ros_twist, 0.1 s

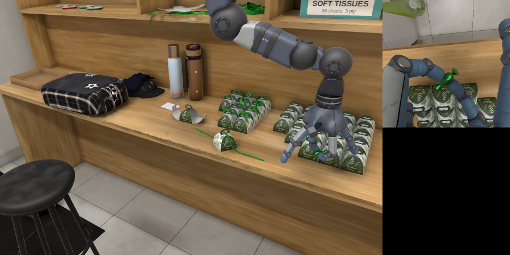R 311 41 80, 0 0 -100, -64 77 0, 12, tips 0 -15 132, 95 0 143, 0 13 131, -100 0 141. Base. Camera 418 -697 547, -50 72 -47, 84 55 -5

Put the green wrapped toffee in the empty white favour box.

twist: {linear: {x: -0.219, y: 0.110, z: 0.033}, angular: {x: 0.01, y: 0.02, z: -0.13}}
gripper: {position: 0.000}
thumb: {thumb_x: 0.000, thumb_y: 0.000, thumb_z: 0.000}
index: {index_x: 0.000, index_y: 0.000, index_z: 0.000}
middle: {middle_x: 0.000, middle_y: -0.012, middle_z: -0.004}
ring: {ring_x: 0.000, ring_y: 0.000, ring_z: 0.000}
cmd_vel: {linear: {x: 0.000, y: 0.000}, angular: {z: 0.00}}
